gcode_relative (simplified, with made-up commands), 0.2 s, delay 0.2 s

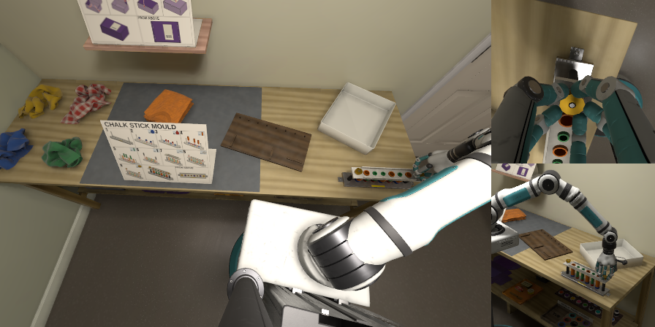R 482 -468 114, 1 0 -100, -83 56 0, 27, tips 0 -22 147, 16 -13 146, 13 16 146, -6 21 146, -23 -3 147. Base. Head 12 64. Camera 3 196 895, 43 9 -90, 21 -98 0

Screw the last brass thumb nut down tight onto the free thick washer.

G91 G1 X-0.6 Y6.4 Z16.0 A0.0 B0.0 C2.6 S35.8
M100 (thumb) 0.0 -1.5 -0.5
M100 (index) 4.7 1.4 0.5
M100 (middle) 0.6 1.1 0.0
M100 (ring) -2.7 -0.6 0.0
M100 (little) 0.1 -1.3 0.0
